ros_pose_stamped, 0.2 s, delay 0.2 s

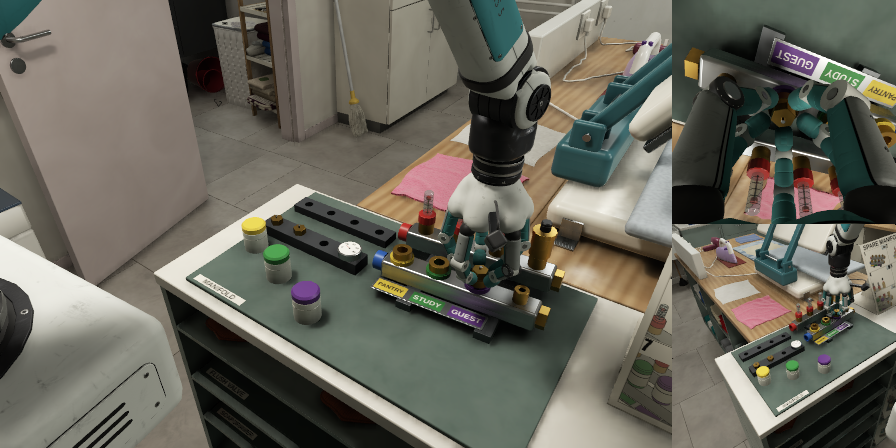R 598 -189 88, 0 0 -100, 56 83 0, 26, tips 0 -22 146, 19 -6 145, 12 17 145, -12 16 145, -20 -7 146. Base. Camera 40 -318 538, 69 46 -56, 53 -85 -3
pose: {position: {x: 0.5981, y: -0.1892, z: 0.0877}, orientation: {x: -0.293, y: -0.956, z: 0.002, w: 0.001}}
gripper: {position: 0.0260}
thumb: {thumb_x: 0.0000, thumb_y: -0.0222, thumb_z: 0.1458}
index: {index_x: 0.0193, index_y: -0.0065, index_z: 0.1450}
middle: {middle_x: 0.0120, middle_y: 0.0167, middle_z: 0.1447}
ring: {ring_x: -0.0121, ring_y: 0.0164, ring_z: 0.1453}
little: {little_x: -0.0205, little_y: -0.0067, little_z: 0.1459}
base: {forward: 0.0000, left: 0.0000, turn_left: 0.000}

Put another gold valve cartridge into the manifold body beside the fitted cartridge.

pose: {position: {x: 0.5983, y: -0.1896, z: 0.0978}, orientation: {x: -0.293, y: -0.956, z: 0.002, w: 0.001}}
gripper: {position: 0.0297}
thumb: {thumb_x: 0.0000, thumb_y: -0.0232, thumb_z: 0.1468}
index: {index_x: 0.0221, index_y: -0.0069, index_z: 0.1467}
middle: {middle_x: 0.0130, middle_y: 0.0187, middle_z: 0.1467}
ring: {ring_x: -0.0136, ring_y: 0.0185, ring_z: 0.1469}
little: {little_x: -0.0216, little_y: -0.0074, little_z: 0.1467}
base: {forward: -0.0001, left: 0.0001, turn_left: 0.000}
